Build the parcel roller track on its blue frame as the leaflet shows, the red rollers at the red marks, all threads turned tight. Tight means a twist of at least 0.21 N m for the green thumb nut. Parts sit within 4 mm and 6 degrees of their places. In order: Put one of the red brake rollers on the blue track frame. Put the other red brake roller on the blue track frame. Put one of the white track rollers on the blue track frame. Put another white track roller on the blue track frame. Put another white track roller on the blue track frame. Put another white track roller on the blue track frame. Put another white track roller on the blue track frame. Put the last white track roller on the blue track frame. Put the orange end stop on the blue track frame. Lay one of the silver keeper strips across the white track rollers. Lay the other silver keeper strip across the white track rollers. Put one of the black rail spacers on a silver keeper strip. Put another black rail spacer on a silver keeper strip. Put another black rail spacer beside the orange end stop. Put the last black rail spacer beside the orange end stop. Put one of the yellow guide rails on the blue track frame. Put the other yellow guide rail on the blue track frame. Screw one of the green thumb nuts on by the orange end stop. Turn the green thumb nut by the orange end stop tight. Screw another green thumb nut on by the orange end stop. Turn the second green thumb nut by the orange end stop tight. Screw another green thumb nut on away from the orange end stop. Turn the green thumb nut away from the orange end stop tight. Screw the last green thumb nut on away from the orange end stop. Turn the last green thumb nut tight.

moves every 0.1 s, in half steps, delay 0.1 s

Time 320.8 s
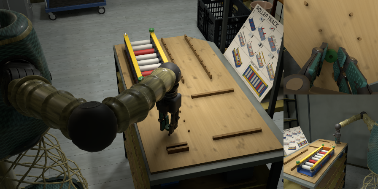C537 R515736510499600499586500450025e467642407

R474446589500472500500e533428569
R474454598500468500500e537430578
R472464599501466502500e538436586
R469468604503466501500e536442589
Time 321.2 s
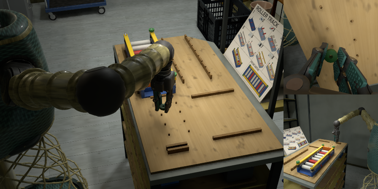C537 R509723530500600497596499471025e475623427

R470472606503466501500e536450589
R470476606503466501500e536456593
R470480606503466501500e535460596
R470482606502466499500e531466597
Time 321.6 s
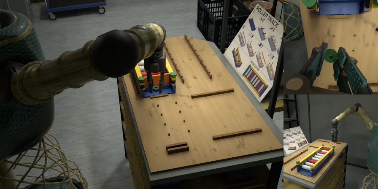C537 R503717553500600498600500496025e483612448

R470484606502466499500e529474598
R469484608503464501500e527478599
R471486608503464501500e525482598
R471488608503464501500e524488600
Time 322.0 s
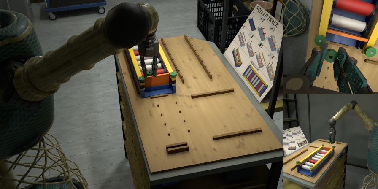C537 R496713576500600498598500522025e489606470

R470490606502466499500e521494599
R468490607502466499500e519496600
R469490608502464499500e515500599
R471492608503464501500e513504600
